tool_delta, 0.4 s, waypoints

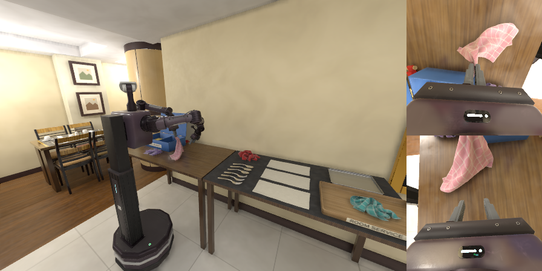R -132 487 1517, -48 82 31, 55 0 83, 45. L -318 445 1639, 15 99 0, -55 9 -83, 3. Base. Camera 656, -1 26 96, 100 3 0

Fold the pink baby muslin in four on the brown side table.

R500500500 L501501499498500500501 B500500500
